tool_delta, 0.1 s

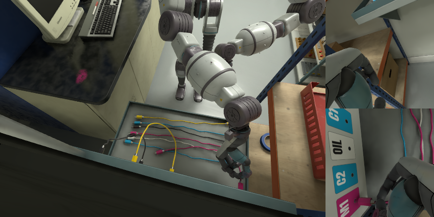R 232 640 47, 41 37 -83, -48 86 15, 0, tips 25 45 134, 28 63 135, 9 55 79. L 291 835 522, -1 100 0, -34 0 94, 17, tips 24 -32 133, 26 -84 135, 9 -54 93. Base. Camera 1539, -7 88 46, 100 7 0

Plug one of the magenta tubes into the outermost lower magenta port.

R502500501500500500500t503526483i506476480m500499501 L500500500t500500500m500500500 B500500500
